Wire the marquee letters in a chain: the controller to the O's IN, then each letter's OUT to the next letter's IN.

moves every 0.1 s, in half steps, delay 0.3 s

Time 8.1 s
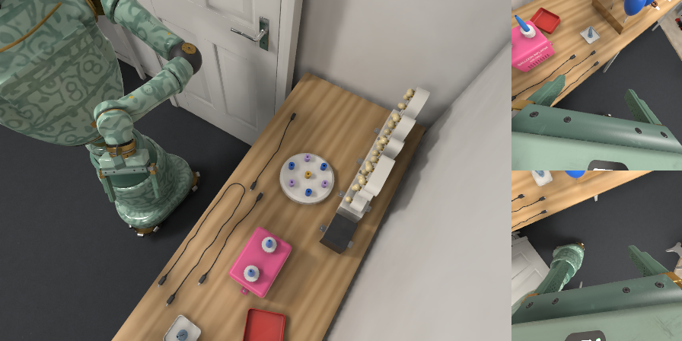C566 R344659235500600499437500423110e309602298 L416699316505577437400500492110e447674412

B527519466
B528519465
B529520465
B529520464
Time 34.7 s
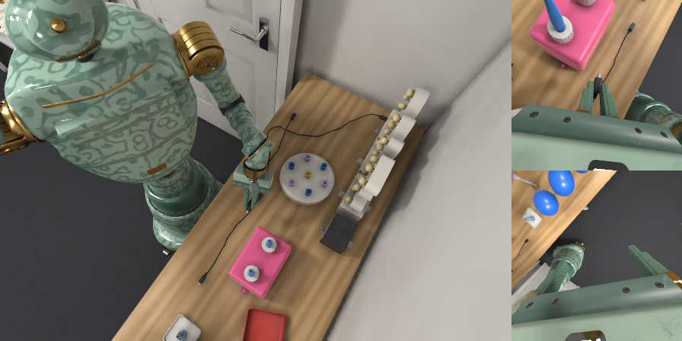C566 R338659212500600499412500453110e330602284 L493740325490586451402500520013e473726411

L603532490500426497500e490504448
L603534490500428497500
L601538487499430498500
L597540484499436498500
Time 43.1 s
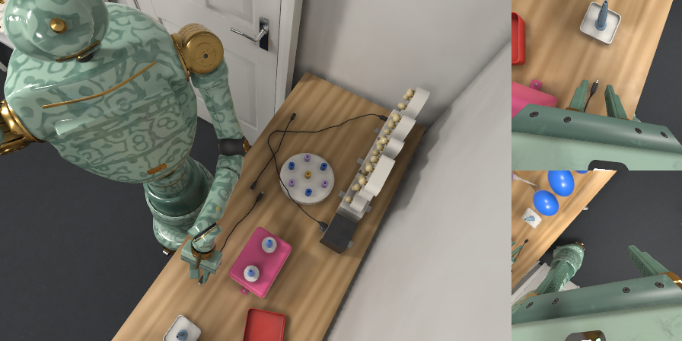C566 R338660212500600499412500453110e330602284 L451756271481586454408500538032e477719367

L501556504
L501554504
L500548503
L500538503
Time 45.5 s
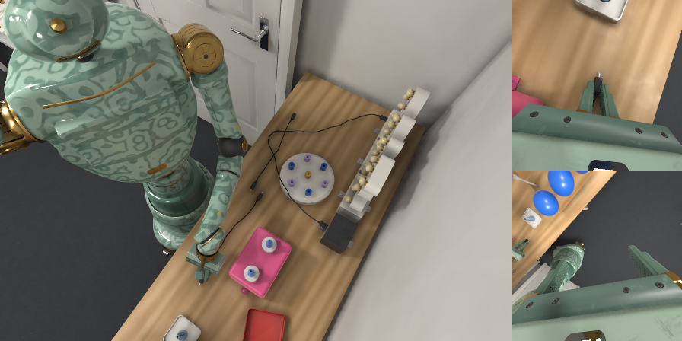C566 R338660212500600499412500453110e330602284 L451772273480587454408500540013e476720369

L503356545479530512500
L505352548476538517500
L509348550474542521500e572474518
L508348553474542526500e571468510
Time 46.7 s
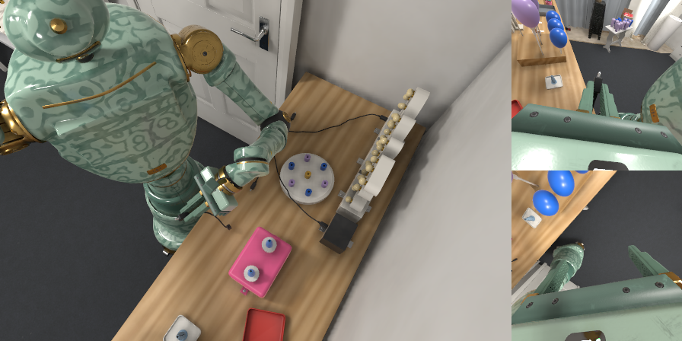C566 R338660212500600500412500453110e330602284 L453684303422547458453500588013e512705378

L633490582506456491500e526462653
L636500580509452489500e503468648
L636502580512452489500e485478627
L636504580513452491500e475488599
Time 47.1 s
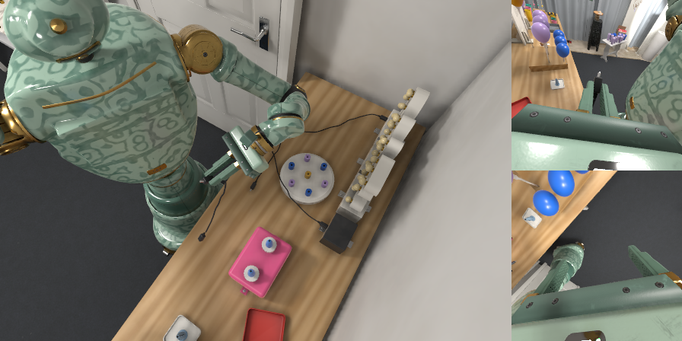C566 R338659212500600500412500453110e330602284 L473667319424541450445500584013e523696398

L636502580513450491500e473492579
L638502583513450491500e474490563
L641506586514450492500e478488552
L636520587520450493500e480490544
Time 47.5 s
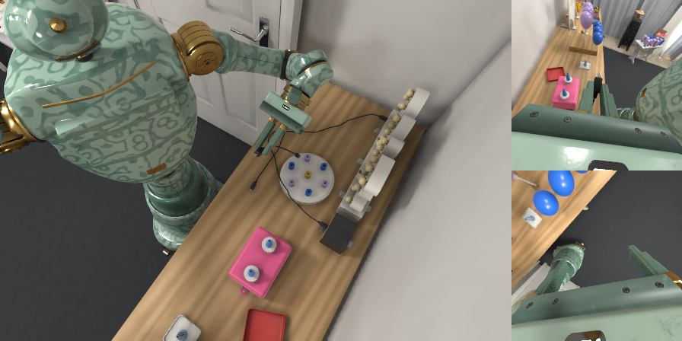C566 R338660212500600500412500453110e330602284 L502667337449549430419499559013e520692425

L629542587524450493500
L615574585528454495500
L597604583532460497500
L584622580538462498500e467528512
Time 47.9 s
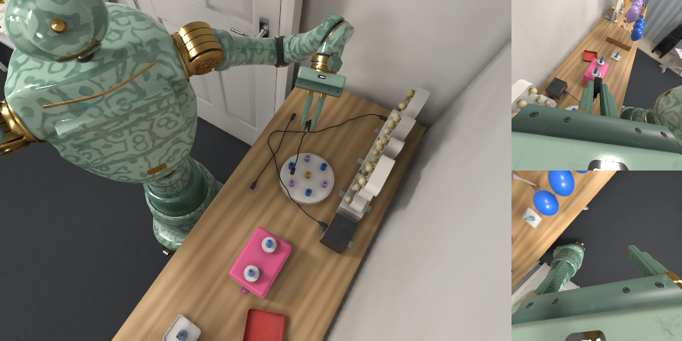C566 R338659212500600499412500453110e330602284 L532668355479559422403499526013e515691437

L575628577539466499500e471530501
L569632576538468502500e475530496
L569632579538466505500e481528487
L570630578535464507500e487532475
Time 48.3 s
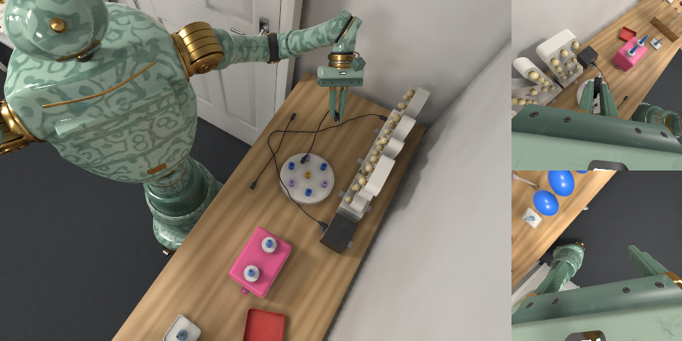C566 R338659212500600499412500453110e330602284 L554688373503575434400499495013e508694442

L571628575527462507500
L576626571517452503500
L583618568506444498500
L589612562494436492500
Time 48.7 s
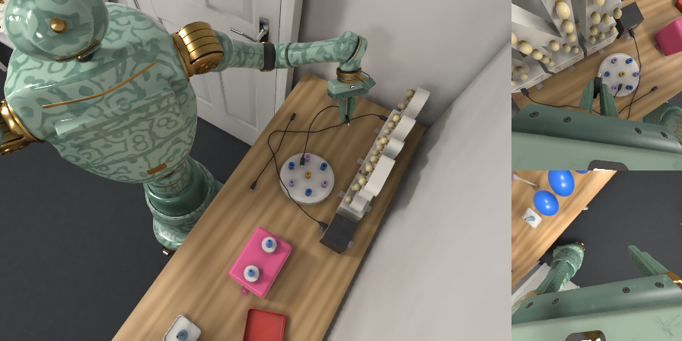C566 R338659212500600499412500453110e330602284 L569715389512590457404499470013e503701439

L591608555490434485500
L586598537491446484500
L574584518493462487500
L556564499499478491500
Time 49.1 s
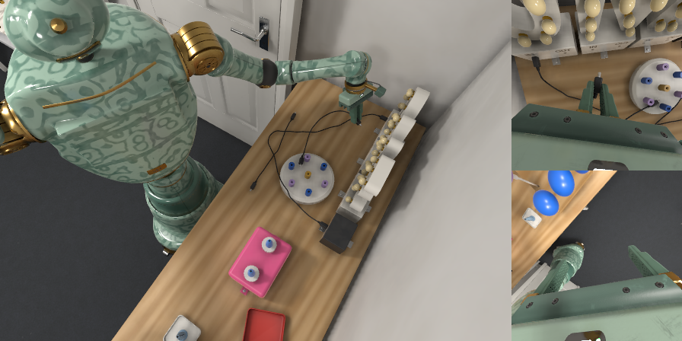C566 R338659212500600499412500453110e330602284 L587741404525591468424498436013e502709428

L539544489
L520524490
hold
hold
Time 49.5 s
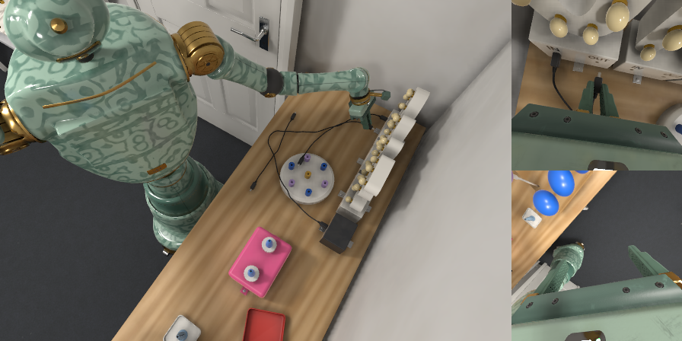C566 R338659212500600499412500453110e330602284 L602759408541587473445499416013e507709420

hold
hold
hold
hold
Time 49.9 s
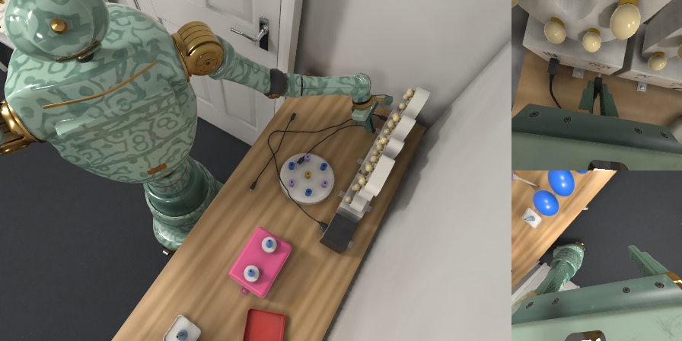C566 R338659212500600499412500453110e330602284 L605762407542587474446500416013e509707418

L503510500499498498500
L506516501
L506516501
L504510499
L506504498
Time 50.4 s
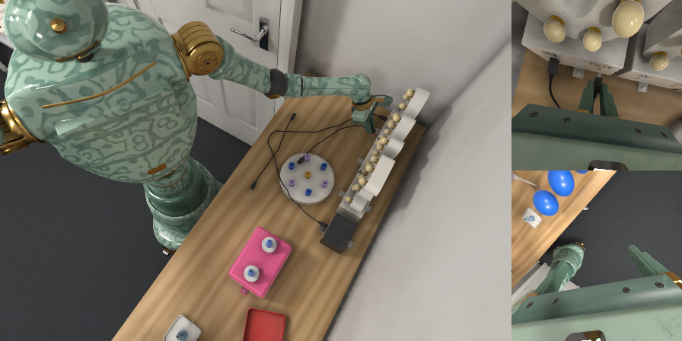C566 R338659212500600499412500453110e330602284 L605763407543586473447500415013e510707418

L509502496
L515502490
L518502487
L524502485
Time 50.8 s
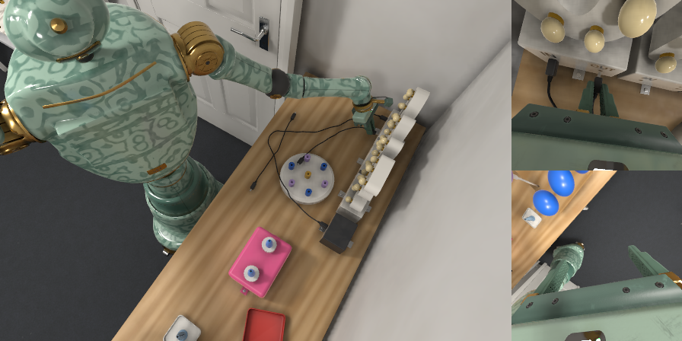C566 R338659212500600499412500453110e330602284 L607764407543586473447500415013e511706417

L524502485
L519502489
hold
L509502496
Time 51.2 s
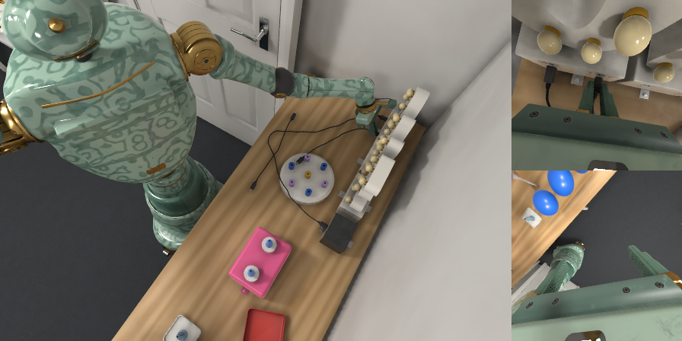C566 R337660212500600499412500453110e330602284 L609764405542587474447500415013e515703415

L503502500
L500502500
L502502499
hold
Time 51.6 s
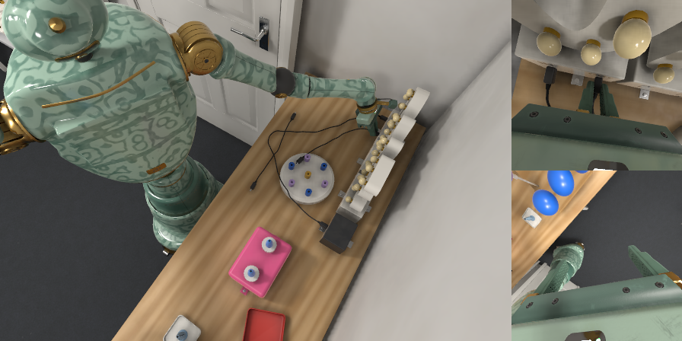C566 R338659212500600499412500453110e330602284 L609764405542587474447500415013e516703415

hold
hold
L502502499497500500519
hold
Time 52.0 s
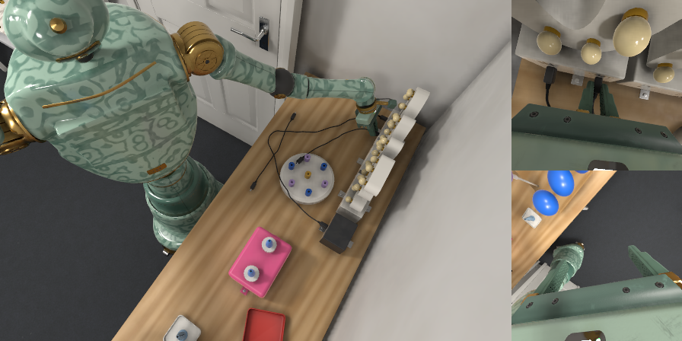C566 R338659212500600499412500453110e330602284 L609764405542587474447501415013e515704415

L502502499
hold
L495490503
L484468509500502500500
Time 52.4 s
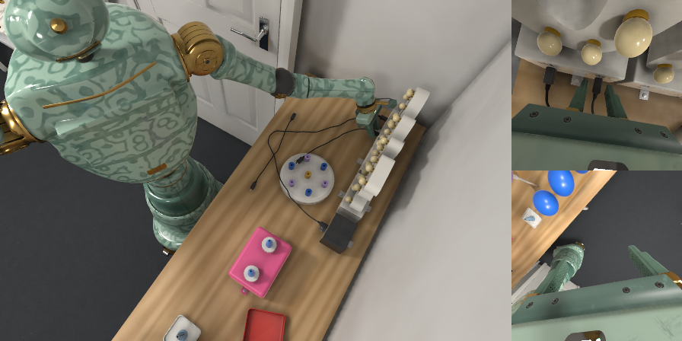C566 R338659212500600499412500453110e330602284 L609764405543586473447500415032e515704415

L466450507500510500500
L446444497501524502500
L426450482501542502500
L407466466500558500500
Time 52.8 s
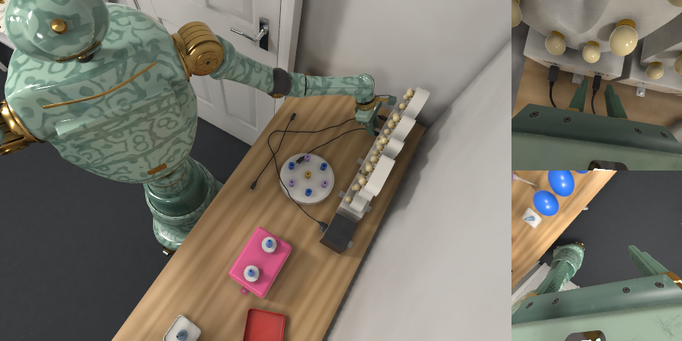C566 R338659212500600499412500453110e330602284 L607759406542586472445500416032e512705417

L397482456498570501500e455520523
L395492450498576501500e464514518
L397496449498576501500e471508521
L396498451498576501500e476504522
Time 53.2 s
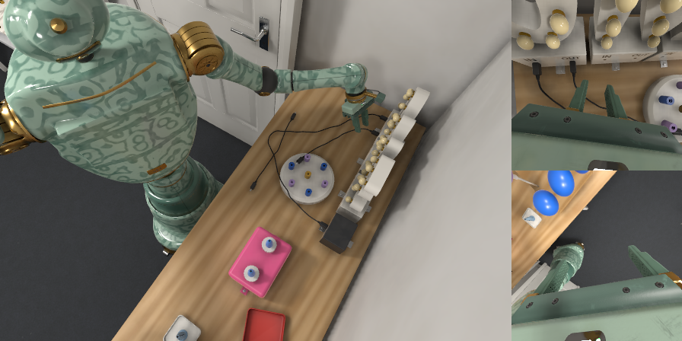C566 R338659212500600499412500453110e330602284 L590750401531587461421501439032e502711423

L395498453500576503500e482500523
L395498453500576503500e487496524
L399498455497574502500e492492523
L402498457497572502500e497490520
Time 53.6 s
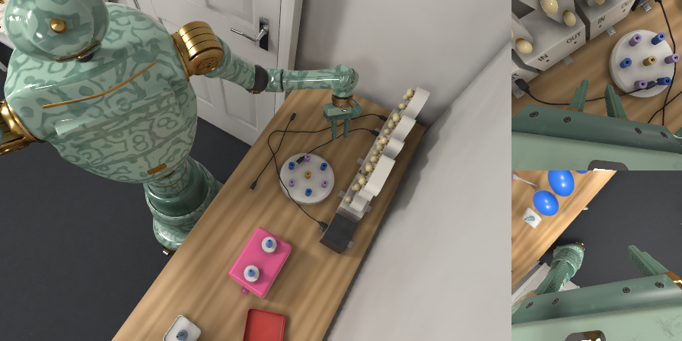C566 R338659212500600499412500453110e330602284 L568748390506587451400501491032e494714428

L412498463498564501500e502490516
L425498470500554503500e505492514
L439500477500544503500
L453500482498536501500
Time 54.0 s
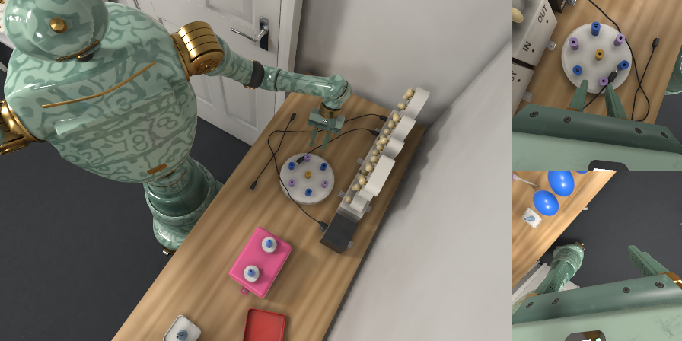C566 R338659212500600499412500453110e330602284 L547748380480587455409501542032e492713432

L469500488498524501500
L487502495
hold
hold
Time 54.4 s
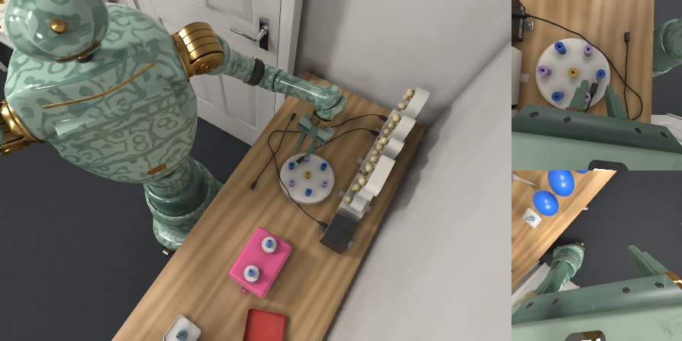C566 R338660212500600499412500453110e330602284 L535747375467587463426500568032e493711434

hold
hold
L499520498500502500500
L499540498
L500552497e479524468
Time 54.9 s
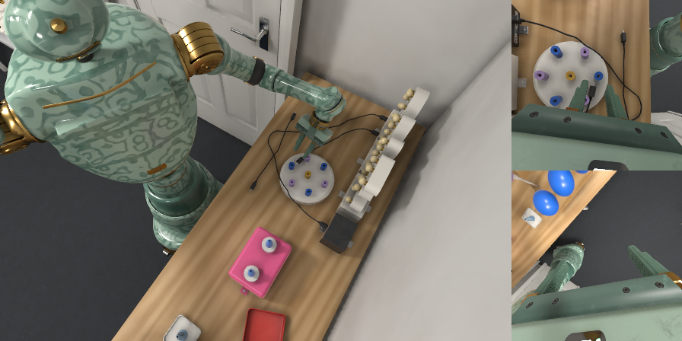C566 R338659212500600499412500453110e330602284 L534747374465586464428500569032e493711434

L502556499e479526464
L500554500e479524468
L498548501e484518474
L500536500e489512481
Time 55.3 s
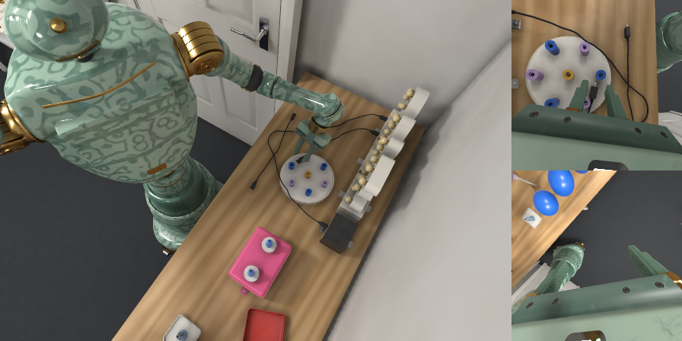C566 R338659212500600499412500453110e330602284 L534756374465586464428500570032e491714430

L500526500502502499500e492508486
L500514500
hold
hold
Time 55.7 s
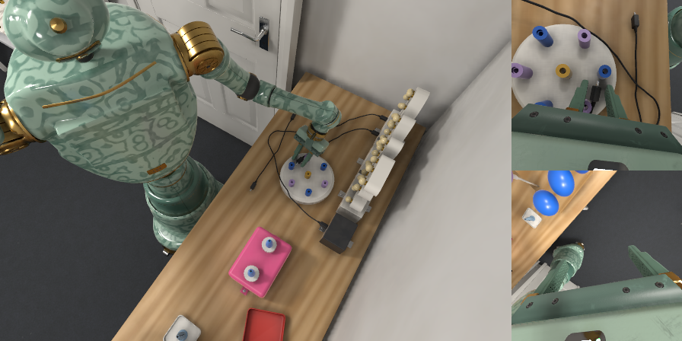C566 R338660212500600499412500453110e330602284 L534765374465586464428500570032e487718424

hold
hold
L500502500500500500468
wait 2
L500502500
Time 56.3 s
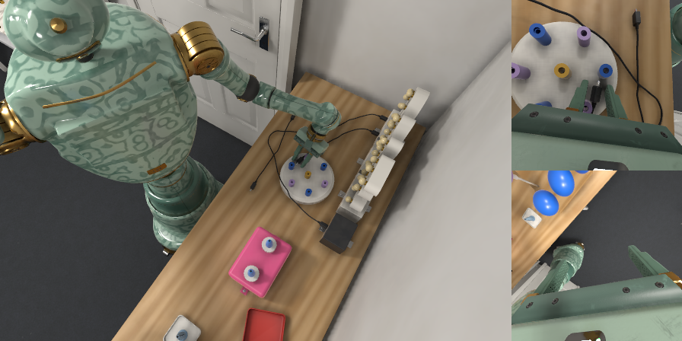C566 R338659212500600499412500453110e330602284 L534765374465587465429500570032e487719423

L500492500
L500474500
L506460508500498500500
L514452517
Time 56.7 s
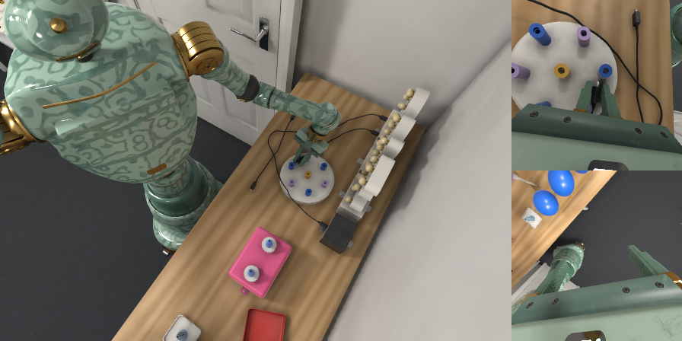C566 R338659212500600499412500453110e330602284 L534765374465587465429500570018e487719423

L530460535498496501500e525476529
L548482557498494501500e524480520
L560504570500492500500e525482511
L566512575502492499500e530482503
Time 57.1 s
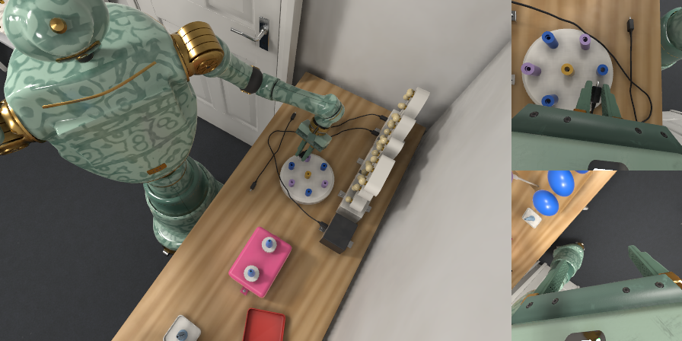C566 R338660212500600499412500453110e330602284 L536756376465587464428500570018e490715429

L555530564502494499500
L532556538502496499500
L513568515
L502564503
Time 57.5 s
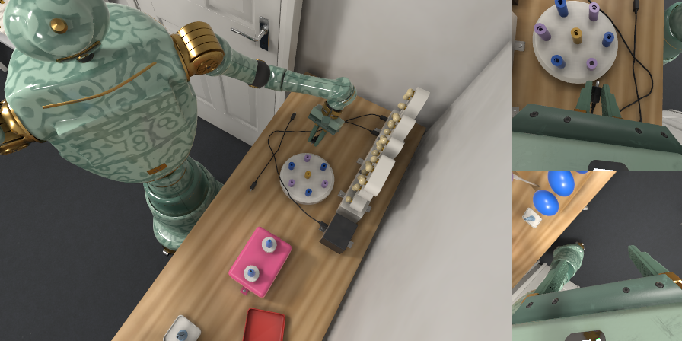C566 R338659212500600499412500453110e330602284 L549756391467586462424500565018e496711431

L499552498
L499540498
L497526500
hold
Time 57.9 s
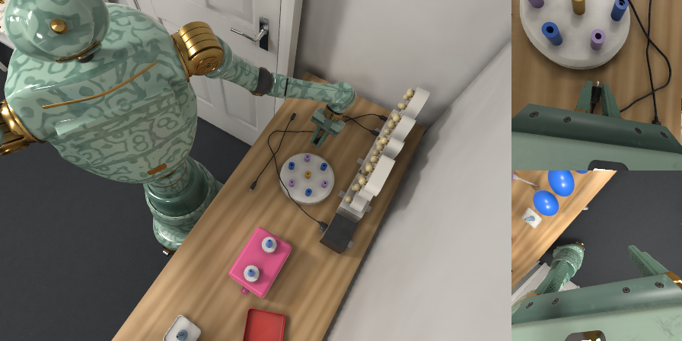C566 R338660212500600499412500453110e330602284 L552769395467586462424499564018e498713425

hold
hold
hold
hold
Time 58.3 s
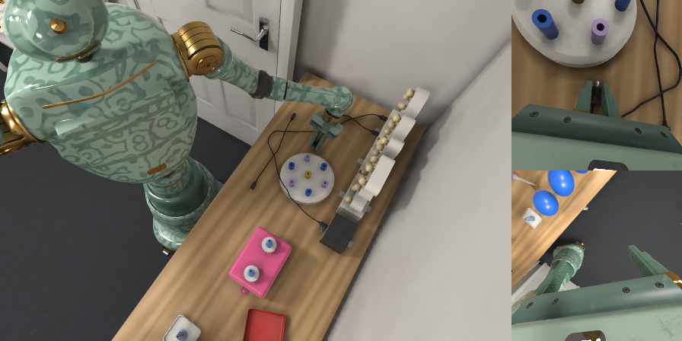C566 R338660212500600499412500453110e330602284 L551773395468587462423500564018e498714423

L500504500500500500516
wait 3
L502504503
L509502509
L511504512
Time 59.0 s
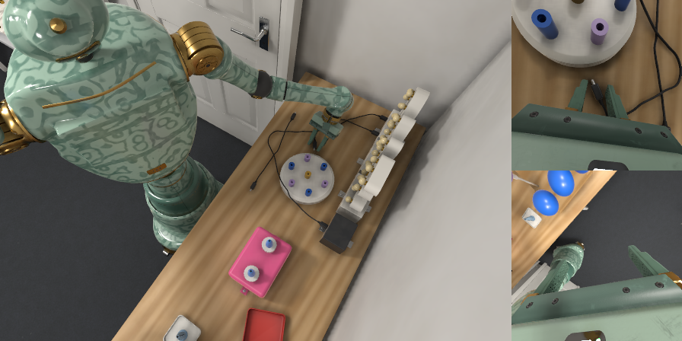C566 R338660212500600499412500453110e330602284 L551773395468587462423500564034e498714423

L507508507
L503510505
hold
hold
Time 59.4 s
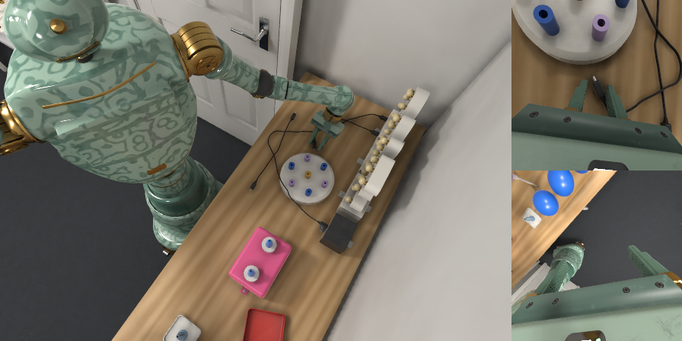C566 R338660212500600499412500453110e330602284 L553773396468586462424500564034e499713423

hold
hold
hold
L501504504503470500500e469514505
L499498506503438500500
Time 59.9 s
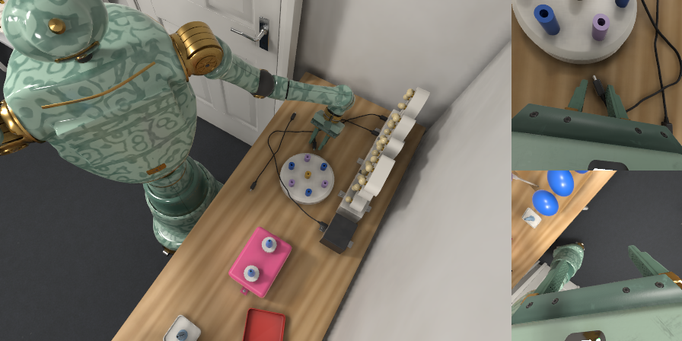C566 R337660212500600499412500453110e330602284 L553773396468586461424501565034e499713422

L496498505502426499500
L496500505502430499500
L498506504500456500500
L500510500e484508492
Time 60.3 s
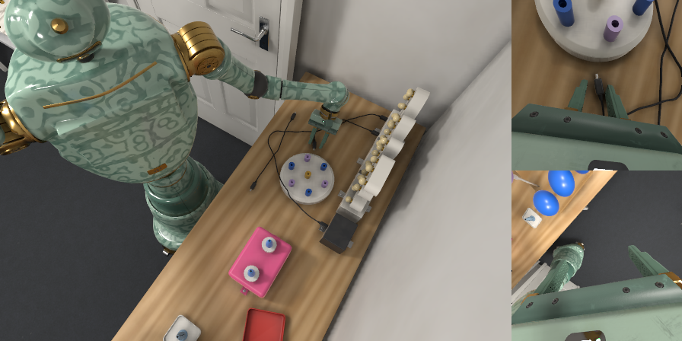C566 R338659212500600499412500453110e330602284 L553772397480587454408500540034e493716424

L502510499500498500500e499504491
Le501502494
hold
hold
